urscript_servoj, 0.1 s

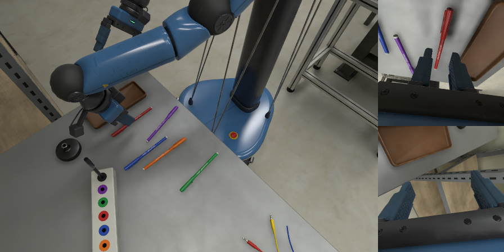R joints -19 -12 115 0 -53 104, 506 -69 108, 72 25 -64, 67 -4 74, 94. L joints -10 41 43 6 -103 -162, 575 107 49, -34 -5 -94, 14 -99 1, 30. Torso joints 732. Camera 644 517 651, -29 -40 -87, -82 58 0
servoj([-0.3303, -0.2076, 2.0109, 0.0032, -0.9296, 1.8232]) # right
rq_move(0) # right
servoj([-0.1685, 0.7146, 0.7588, 0.1123, -1.8028, -2.8254]) # left
rq_move(173) # left
set_torso([0.732])

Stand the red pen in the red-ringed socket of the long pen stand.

servoj([-0.3296, -0.2074, 2.0106, 0.0040, -0.9295, 1.8225]) # right
servoj([-0.1689, 0.7182, 0.7427, 0.1109, -1.7894, -2.8249]) # left
